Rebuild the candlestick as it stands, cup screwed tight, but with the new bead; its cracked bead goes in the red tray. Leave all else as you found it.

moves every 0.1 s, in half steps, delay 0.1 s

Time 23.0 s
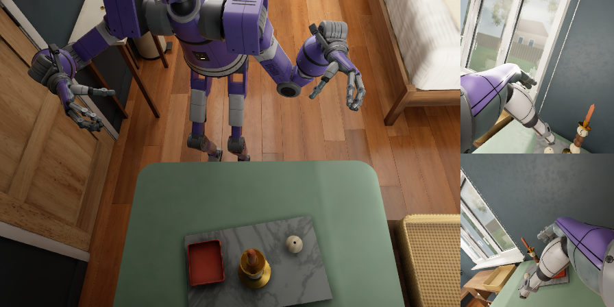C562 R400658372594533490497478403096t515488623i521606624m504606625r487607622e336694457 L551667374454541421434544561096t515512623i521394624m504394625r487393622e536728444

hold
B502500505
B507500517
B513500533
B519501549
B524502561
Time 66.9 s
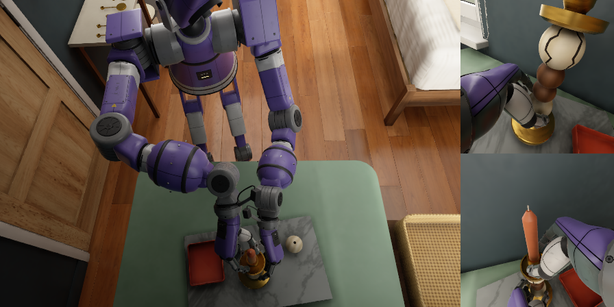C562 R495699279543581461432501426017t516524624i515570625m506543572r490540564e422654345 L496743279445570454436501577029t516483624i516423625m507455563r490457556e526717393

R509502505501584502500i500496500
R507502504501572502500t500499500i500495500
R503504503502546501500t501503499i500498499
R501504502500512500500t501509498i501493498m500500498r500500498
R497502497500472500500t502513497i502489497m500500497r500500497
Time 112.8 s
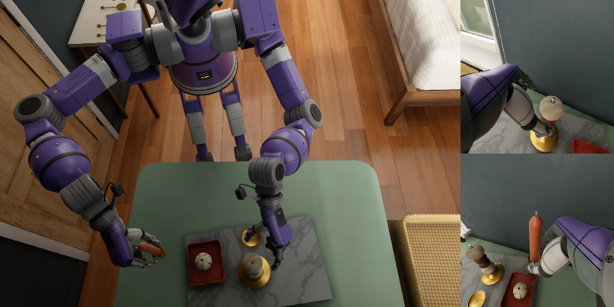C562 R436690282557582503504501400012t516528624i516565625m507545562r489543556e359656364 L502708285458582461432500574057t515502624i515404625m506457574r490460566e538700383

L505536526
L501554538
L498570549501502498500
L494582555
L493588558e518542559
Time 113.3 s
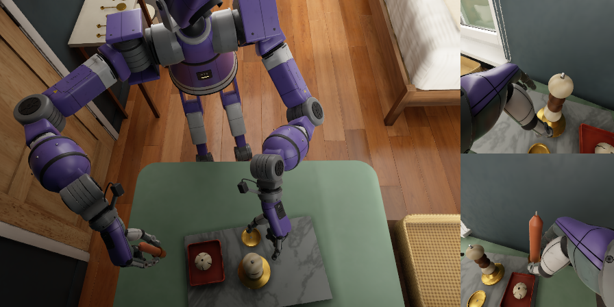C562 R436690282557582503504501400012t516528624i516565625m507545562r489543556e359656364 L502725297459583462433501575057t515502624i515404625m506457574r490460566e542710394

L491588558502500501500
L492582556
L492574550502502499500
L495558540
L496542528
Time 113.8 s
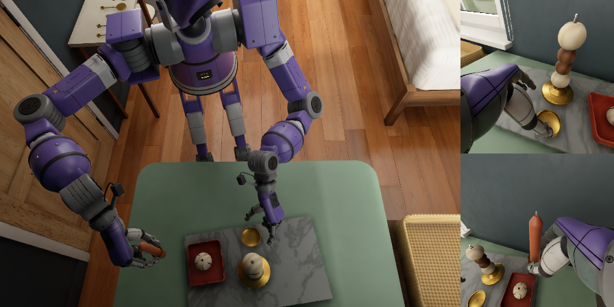C562 R436690282557582503504501400012t516528624i516565625m507545562r489543556e359656364 L500742309459584464434500575057t515502624i515404625m506457574r490460566e544718408

L497524516
hold
hold
L500500500
hold
L497508497
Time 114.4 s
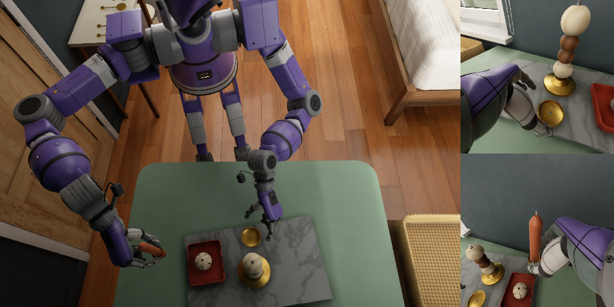C562 R436690282557582503504501400012t516528624i516565625m507545562r489543556e359656364 L500745311459584464434500575057t515502624i515404625m506457574r490460566e544720410

L490520491
L482534484
L477546481e476508489
L477546481t500498500i500502500
L484536485t500495501i500505501r500500499
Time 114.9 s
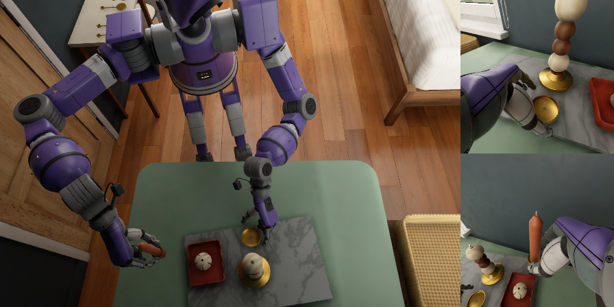C562 R436690282557582503504501400012t516528624i516565625m507545562r489543556e359656364 L496754307459584464434500575056t515502624i515405625m506457574r490460566e539721408

L490522491t500498500i500502500r500499500
Lt500498500i500502500
L498502499t500493500i500507500m500500498r500500499
Lt500487501i500513501m500500497r500500497
Lt500494500i500506500m500500497
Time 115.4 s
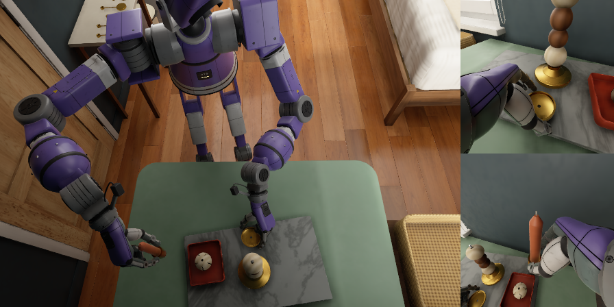C562 R436690283557582503504501400012t516528624i516565625m507545562r489543556e359656364 L494757306459584464434500575048t514497625i515413626m506457572r490459564e537722407

Lm500500497r500500497
Li500499500m500500497r500500497
Lr500499498
hold
hold
L502486499
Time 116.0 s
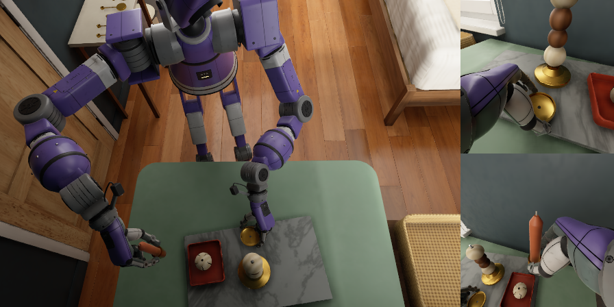C562 R436690283557582503504501400012t516528624i516565625m507545562r489543556e359656364 L494757306459584464434500575046t514497624i515415626m506457568r490458560e537722407

L502466499
L501438496t501492500i500505499
L499420498t500492500i500506499m500499499r500500499e513480479
L497424497t500501500i500498500m500500501r500501501e511480476
L499458498t500499500i499500500m500500506r500501506
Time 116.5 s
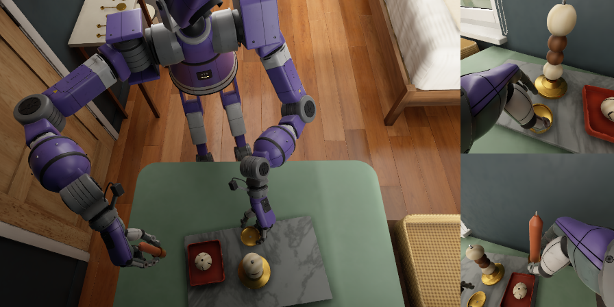C562 R436690282557582503504501400012t516528624i516565625m507545562r489543556e359656364 L494742306459584464434500575036t515488625i515418626m506456568r490459560e539719403

Lt500497500i500505500r500501506
Lt500497500i500503500m500500504
Lt500496500i500505500
R500500500 Lt500496500i500506500
hold
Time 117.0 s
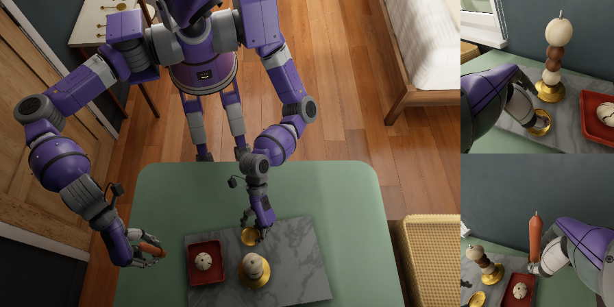C562 R436690282557582503504501400012t516528624i516565625m507545562r489543556e359656364 L494740306459584464434500575029t515484625i515424626m506457574r490460566e539718403

Lt500496500i500506500
Lt500496500i500506500
Lt500495500i500506500
Lt500495500i500507500
Lt500495500i500507500
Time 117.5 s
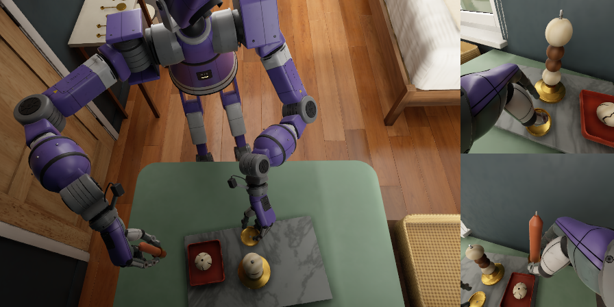C562 R436690282557582503504501400012t516528624i516565625m507545562r489543556e359656364 L494740306459584464434500575018t515478625i515433626m506457574r490460566e539718403

Lt499495500i500507500
Lt500494500i501507500
Lt500494500i501507500
Lt500494500i501507500
Lt500494499i501507499
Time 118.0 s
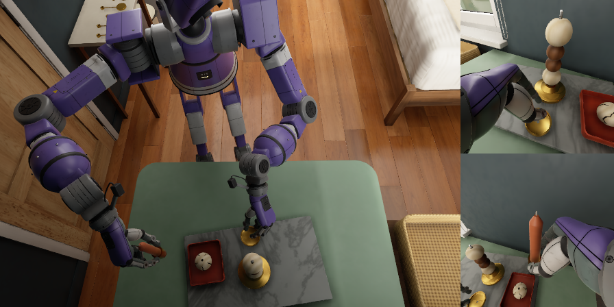C562 R436690282557582503504501400012t516528624i516565625m507545562r489543556e359656364 L494740306459584464434500575002t515468625i516445626m506457574r490460566e539718403

Lt500494500
Lt500496500i500501500
L499508502t499504500i498489500
L499518504t499511500i498483500
L499530504t500516500i499480500
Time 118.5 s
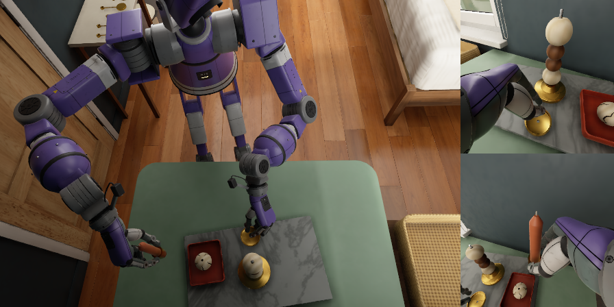C562 R436690282557582503504501400012t516528624i516565625m507545562r489543556e359656364 L494742306459584464434500575006t515469625i516440626m506457574r490460566e539719403

L499534504t500517500i499481500
L499536504t501517500i500482500
L499538504t500517500i500483500
L499536504t500516500i500485500
L499530502
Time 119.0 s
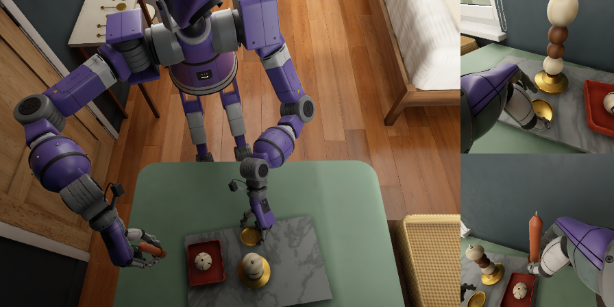C562 R436690282557582503504501400012t516528624i516565625m507545562r489543556e359656364 L494751307459584464434500575048t515496625i515409626m506457574r490460566e538722406

L499526502
L500522500
L500514500
L500508500t500495501i500504501m500500499r500500499
Lt500498500i500501500m500500501r500500499
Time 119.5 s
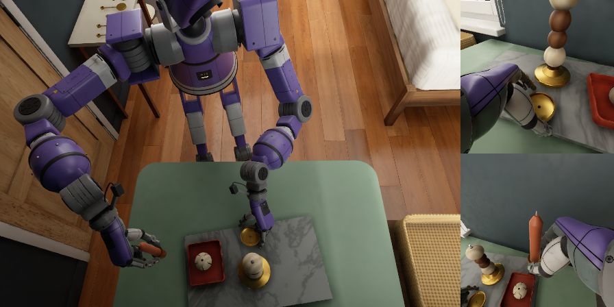C562 R436690282557582503504501400012t516528624i516565625m507545562r489543556e359656364 L494756307459584464434500575054t515500625i515407626m506457574r490460566e537723408

Li500501500m500499500
Lt500504499i500496499m500500501r500500501
Lt500498499i500501499r500500501
hold
Lt500495500i500504500
Lt500494500i500505500m500500499
Lt500494500i500505500
Lt500495500i500505500
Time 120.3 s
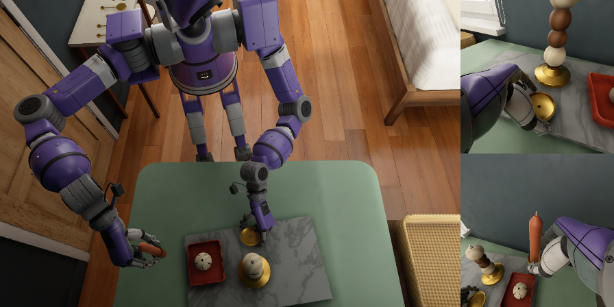C562 R436690282557582503504501400012t516528624i516565625m507545562r489543556e359656364 L494756307459584464434500575042t515492624i515413625m506456574r490460566e537723408

Lt500495500i500505500
Lt500499500i500502500
Lt500494500i500507500m500500499r500500499
Lt501488500i501512500m500500497r500500497
Lt500485499i501515499m500500497
Lm500500497r500500497
Lt500485499i501515499m500500497r500500497
Lt501485499m500500497r500500497
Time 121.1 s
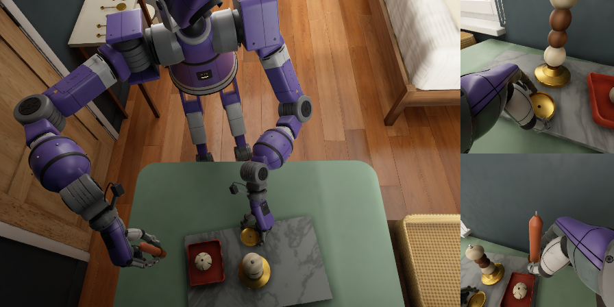C562 R436690282557582503504501400012t516528624i516565625m507545562r489543556e359656364 L494756307459584464434500575039t515490624i515416625m506456570r490460562e537723408

Lm500500497r500500497
hold
Rt501522493 Lm500500497r500499497
L500488500e508492494
L500472500m500500497r500499498
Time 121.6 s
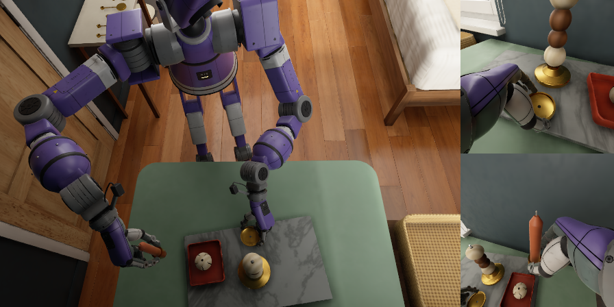C562 R436690282557582503504501400012t515528624i516565625m507545562r489543556e359656364 L494756307459584464434500575039t515490624i515416625m506456565r490459557e537722407

L501446498
L499426498m500499498r500499499
L497408497
L495400494e509474463
Rt504522493 L496396493e507468456
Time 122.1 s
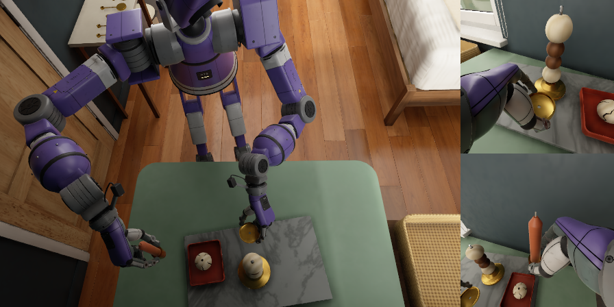C562 R436690282557582503504501400012t514528624i516565625m507545562r489543556e359656364 L493734306459584464434500575040t515490625i515416625m506455562r490458556e539718402

L494394492e500464452
L493394490500498500500e494462450
L494396486
L499398475
L500402465
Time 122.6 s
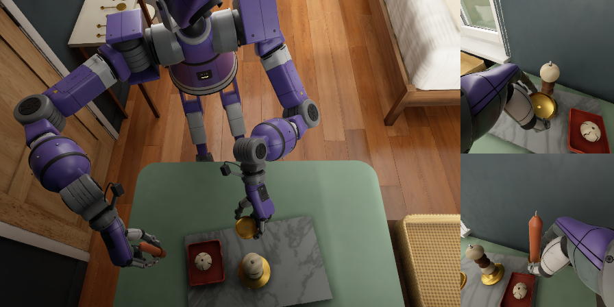C562 R436690282557582503504501400012t515528624i516565625m507545562r489543556e359656364 L492707302459584463433500574040t515490625i515416625m506455562r490458556e538708389

L504418449
L509436434500498500500
L514458425e482446455
L516474423
L515494434
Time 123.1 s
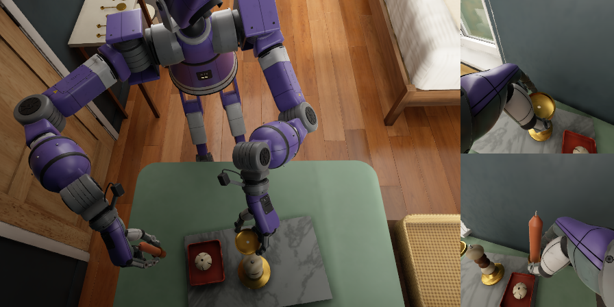C562 R436690282557582503504501400012t515528624i516565625m507545562r489543556e359656364 L495695286460584464432500574040t515490625i515416625m506455562r490458556e532695377

L512512453
L505524474
L503528488
L501524496
hold
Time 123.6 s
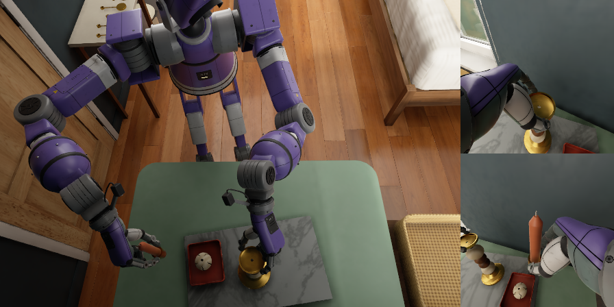C562 R436690282557582503504501400012t515528624i516565625m507545562r489543556e359656364 L496700279460584463432500574040t515490625i515416625m506455562r490458556e530694375

hold
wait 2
L499502502
L499504502
L500508500
L500508500
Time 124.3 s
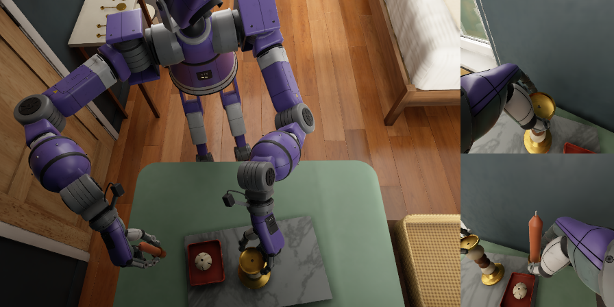C562 R436690282557582503504501400012t515528624i516565625m507545562r489543556e359656364 L496701279460584463432500574040t515490625i515416625m506455562r490458556e530695376

L500510500
L500508500
L500510500
L499510502
L499510502
